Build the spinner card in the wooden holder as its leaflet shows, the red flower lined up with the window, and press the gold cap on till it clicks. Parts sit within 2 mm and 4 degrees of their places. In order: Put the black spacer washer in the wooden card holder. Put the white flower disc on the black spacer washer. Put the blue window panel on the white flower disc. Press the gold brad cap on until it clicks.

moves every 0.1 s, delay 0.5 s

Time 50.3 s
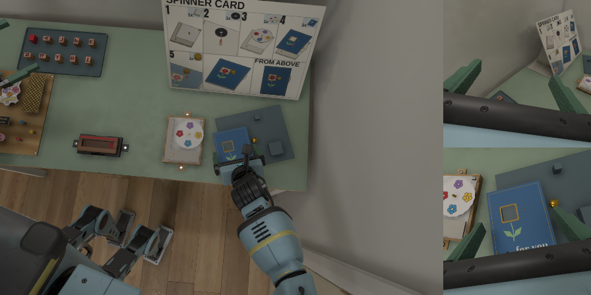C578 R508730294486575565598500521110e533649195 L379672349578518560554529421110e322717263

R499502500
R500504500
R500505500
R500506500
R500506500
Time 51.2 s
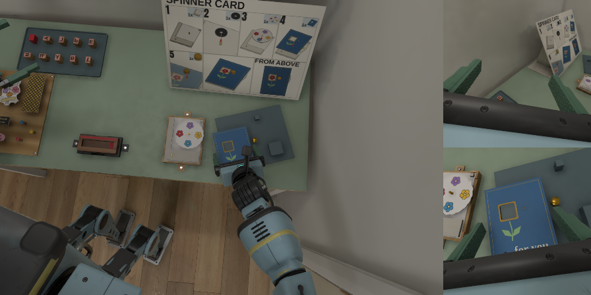C578 R508733294486574565598500521110e533650196 L379672349578518560554529421110e322717263

hold
R500500500500500500480
hold
hold
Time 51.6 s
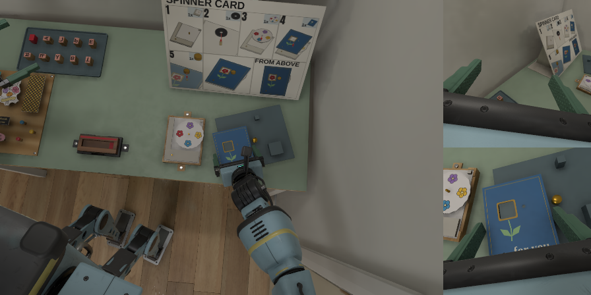C578 R508734294486574565598500521110e533651197 L379672349578518560554529421110e322717263

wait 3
R500499500
R500497500
R498493501
R495490501500501500500
R487489503500503500500
R477489505500505501500
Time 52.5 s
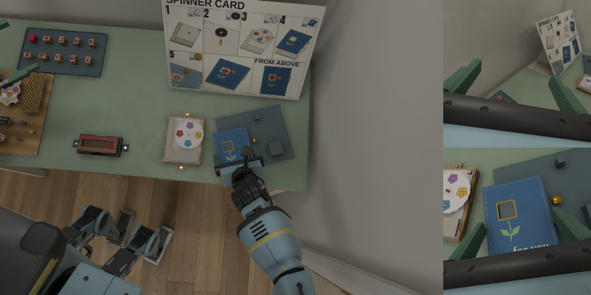C578 R508734294486574565598500521107e533651197 L379672349578518560554529421110e322717263

R467492508500507500500
R459495510500509500500
R454497511501511500500e494526528
R452499511501512500500
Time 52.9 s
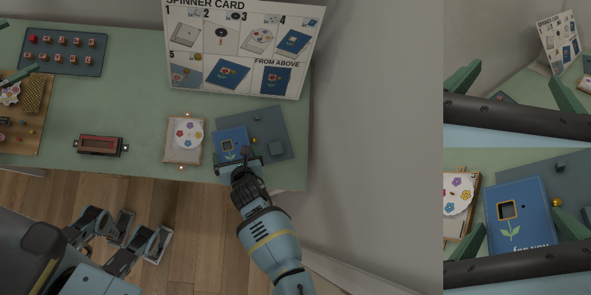C578 R506731295487574565598499520107e533650196 L379672349578518560554529421110e322717263

R456501510501511500500
R461504508500509500500
R471506506500506500500
R480508504500504500500
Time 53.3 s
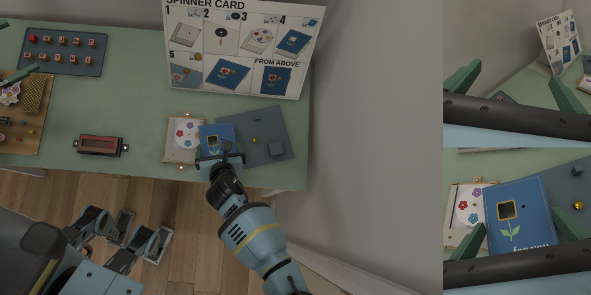C578 R493728298493575566599500511107e532656200 L379672349578518560554529421110e322717263

R490508502500503500500
R496506501
R499504500
hold
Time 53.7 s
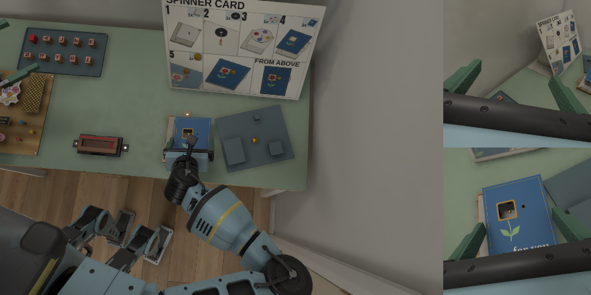C578 R472729302505574567600500493107e525672217 L379672349578518560554529421110e322717263

hold
hold
hold
R501501500
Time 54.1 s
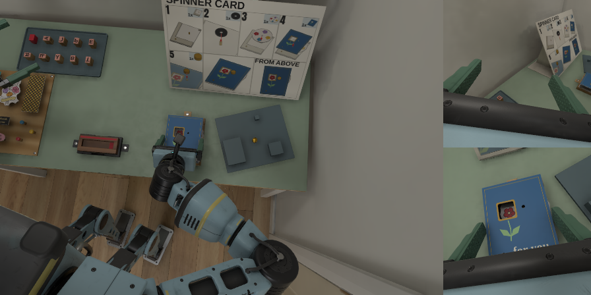C578 R468732303507574567599500490107e523675219 L379672349578518560554529421110e322717263

R501503500
R501504500
R500505500
R500504500
R500503500
R500502500
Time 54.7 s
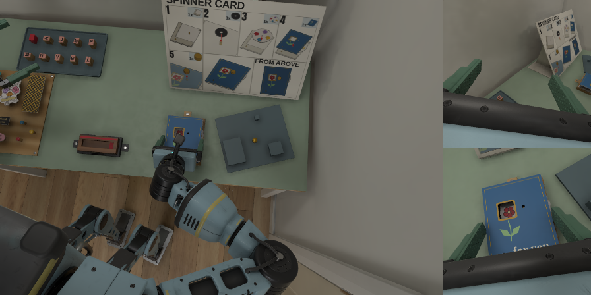C578 R469733303507574567599500490107e523675219 L379672349578518560554529421110e322717263

hold
hold
R500500500500500500514
hold
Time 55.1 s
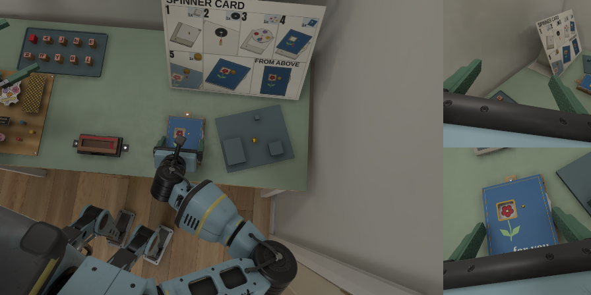C578 R469734303507574567599500490107e523676219 L379672349578518560554529421110e322717263

hold
hold
hold
hold
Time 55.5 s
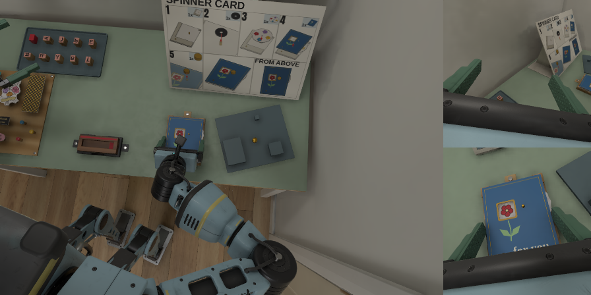C578 R469735303507574567599500490107e523676219 L379672349578518560554529421110e322717263

R500498500
R500496500
R502492501
R506489501500501500500
R515488501500505500500
R524489501500508500460
R535491502501511500460
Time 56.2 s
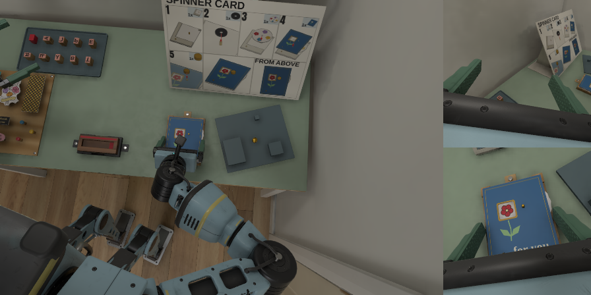C578 R469735303507574567599500490110e523676219 L379672349578518560554529421110e322717263

R544495502501514500460
R550498502501516500460
R552499502501517500460
R552500503501517500460
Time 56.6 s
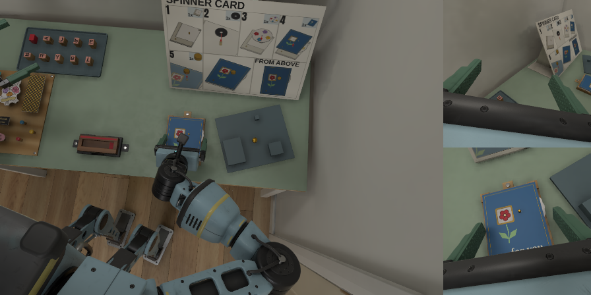C578 R472730303509574566599500486110e524674218 L379672349578518560554529421110e322717263

R552500503501516499500
R549501502501515499500
R544503501501514500500e502494500
R535505501500512500500
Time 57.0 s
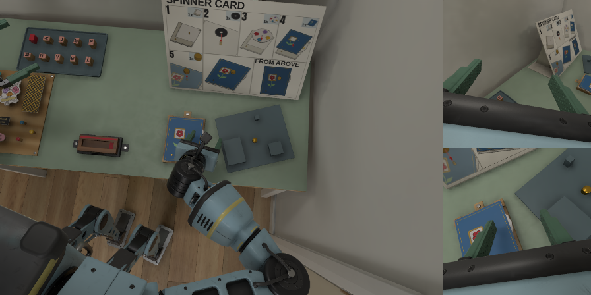C578 R493728304524573563593500464057e528668212 L379672349578518560554529421110e322717263

R524506501500508499500
R513506501500505499500
R506505500
R502503500
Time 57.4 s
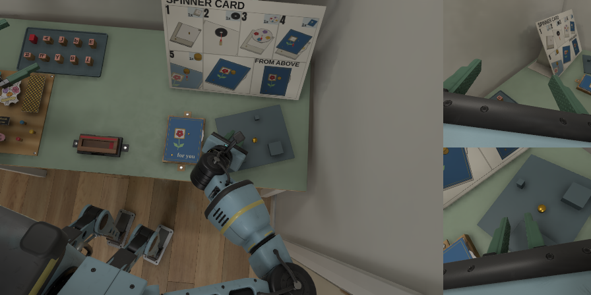C578 R513728305538572558584500445024e529666210 L379672349578518560554529421110e322717263

hold
hold
R500502500
R500504500
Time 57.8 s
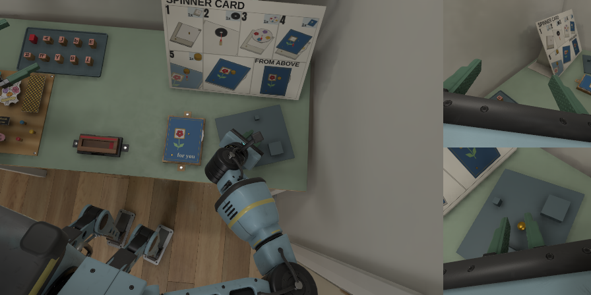C578 R524731305546572552575500434024e529665211 L379672349578518560554529421110e322717263

R500507500
R500510500
R501510500
R501509500
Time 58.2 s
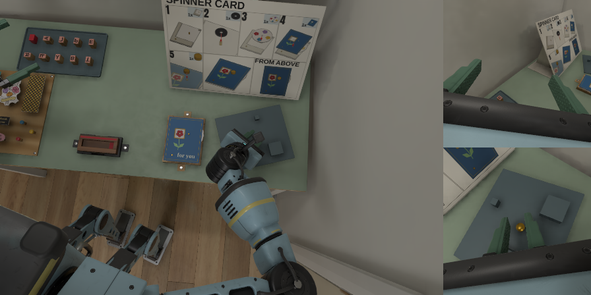C578 R525732305546572552575500434024e529666211 L379672349578518560554529421110e322717263

R500506500
R499504500
hold
hold
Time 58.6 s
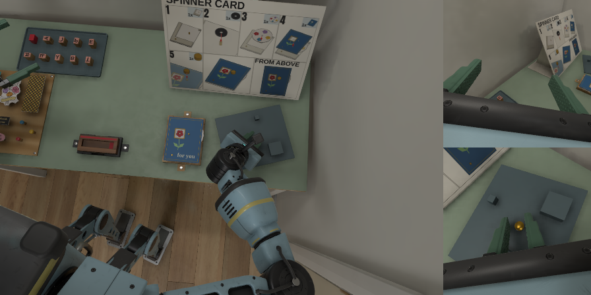C578 R525735305546572552575500434024e528667211 L379672349578518560554529421110e322717263

hold
R501500500500500500475
hold
hold
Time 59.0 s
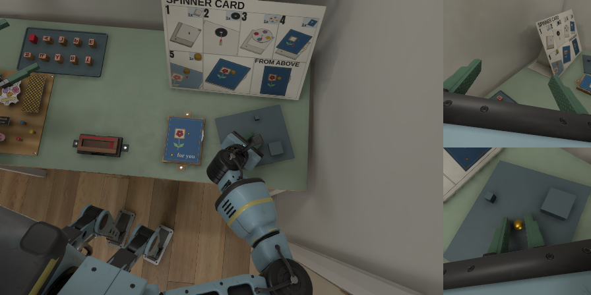C578 R525737305546572552575500434024e528668212 L379672349578518560554529421110e322717263

hold
hold
hold
R500498500
R499496500
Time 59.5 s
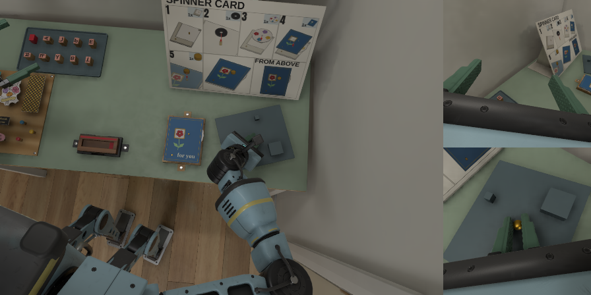C578 R525737305546572552575500434015e528668211 L379672349578518560554529421110e322717263

R499492500
R498487500
R491484500
R483484501
R472487503
R463491504
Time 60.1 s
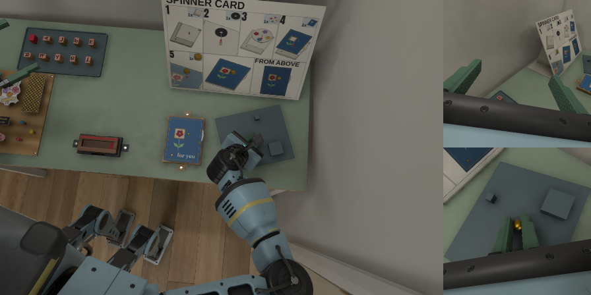C578 R525736305546572552575500434015e528668211 L379672349578518560554529421110e322717263

R456496504
R451499503
R449500504
R450500504e481519529
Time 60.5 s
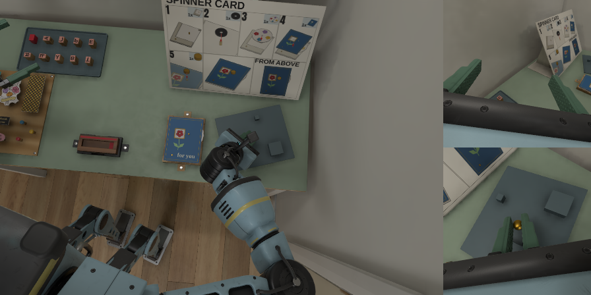C578 R518729306546572552575500434015e528667213 L379672349578518560554529421110e322717263

R452501504
R456503504
R465505502
R475506502
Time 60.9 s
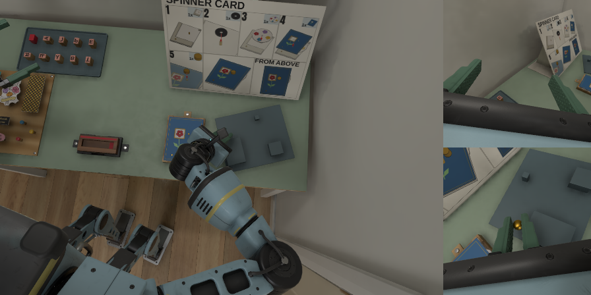C578 R500728307546572552575500434014e524673220 L379672349578518560554529421110e322717263

R486506501501500500500
R494505500
R498503500
hold
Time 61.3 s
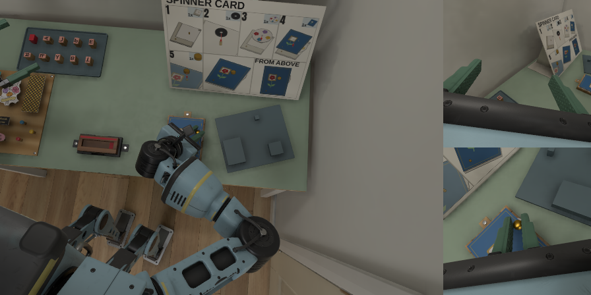C578 R478729309546572552575499434015e513683234 L379672349578518560554529421110e322717263

hold
hold
R500501500
R500502499
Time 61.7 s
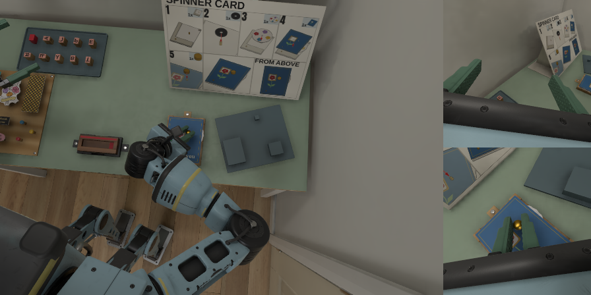C578 R474731310546572552575500434015e511686235 L379672349578518560554529421110e322717263

R500504499
R500505499
R500505500
R500505500
R500505500
R500506499
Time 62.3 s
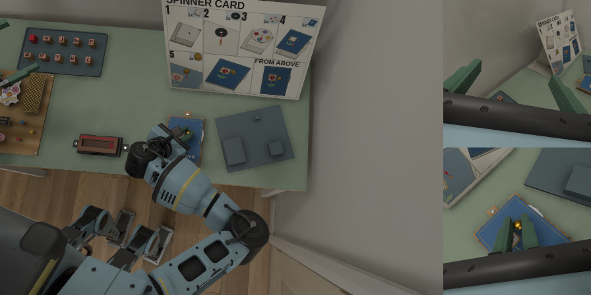C578 R474731310546572552575500434015e510686235 L379672349578518560554529421110e322717263

R500505499
R500506499
hold
hold
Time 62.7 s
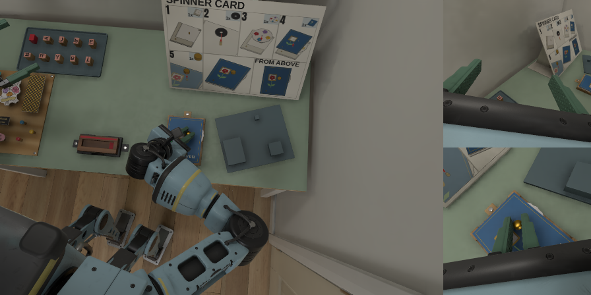C578 R474734310546572553575500434015e510687235 L379672349578518560554529421110e322717263

R500503499
R500501499498500501515
R500501499499500501513
hold
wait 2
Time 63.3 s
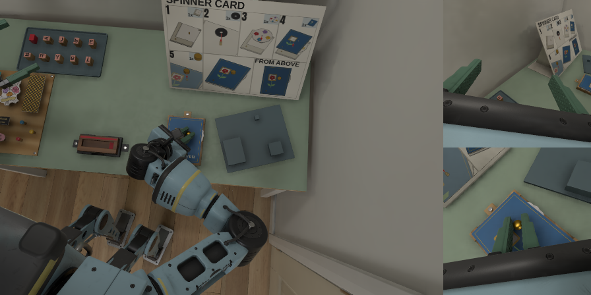C578 R474734310546571553575500434015e510687235 L379672349578518560554529421110e322717263

hold
R500498500
R500495500
R499490498
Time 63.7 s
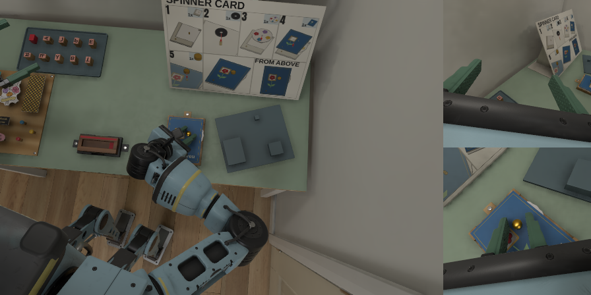C578 R474734309546572552575500434028e510687235 L379672349578518560554529421110e322717263

R497486496500500500540
R493481493500500500540
R490477488499501500540
R486474484499501500540
R483474481500500500540
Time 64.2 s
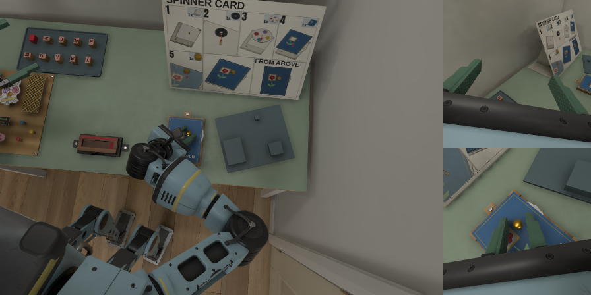C578 R474733309546572552575500434028e510687235 L379672349578518560554529421110e322717263

R483476481500500500530
R485479484500500500500e496497513
R487485490e504476526
R493490493e510458533
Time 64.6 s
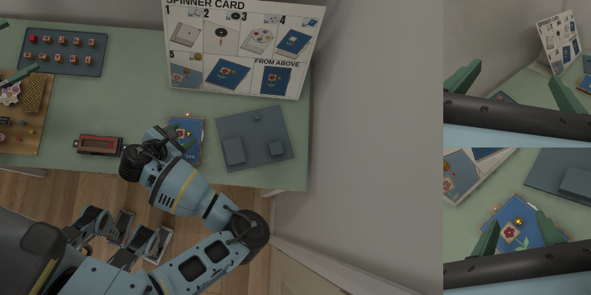C578 R471725306546572552575500434066e510685236 L379672349578518560554529421110e322717263

Re508468522
R501500498
hold
hold
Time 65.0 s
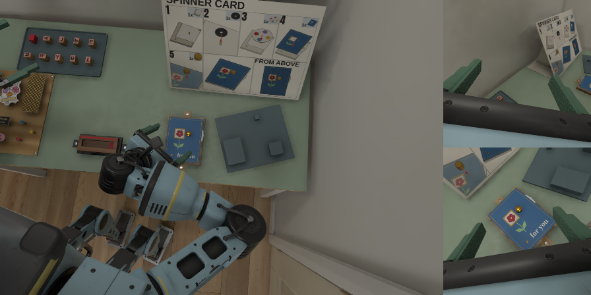C578 R464714298545572552575500434110e509685239 L379672349578518560554529421110e322717263

hold
hold
hold
hold
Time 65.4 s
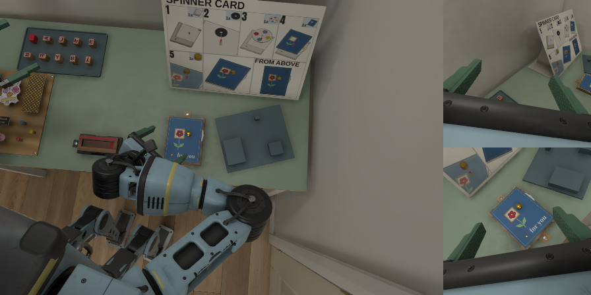C578 R462712296546572552575500434110e512674248 L379672349578518560554528421110e322717263

hold
hold
hold
hold
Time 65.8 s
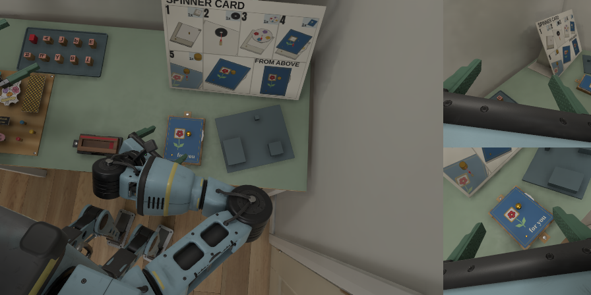C578 R462712296546572552575500434110e512674248 L379672349578518560554529421110e322717263

hold
hold
hold
hold
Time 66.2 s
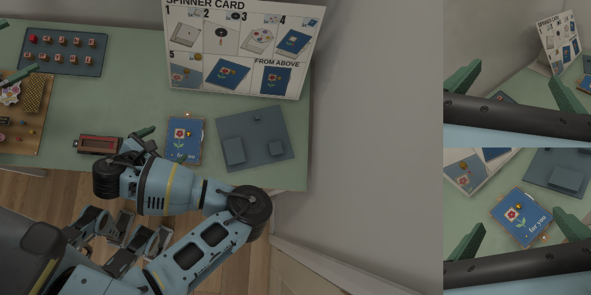C578 R462712296546572552575500434110e512674248 L379672349578518560554529421110e322717263

done
